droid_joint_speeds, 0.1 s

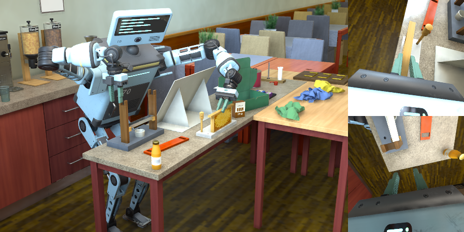R joints 5 119 44 110 118 -92 118, 443 -365 262, 1 0 -100, 99 17 1, 39. L joints 145 45 -130 87 -26 45 -73, 603 195 117, 13 -69 -72, -98 -18 0, 19. Torso joints 318. Base. Camera 1958 -1553 791, -66 68 -31, 72 69 -1

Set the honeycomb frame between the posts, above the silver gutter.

[-0.04, 0.00, -0.01, 0.01, -0.02, 0.03, 0.00, 0.65, -0.08, 0.14, 0.38, 0.01, -0.37, 0.22, 0.35, 0.92, 0.014, 0.000, 0.000, 0.00]
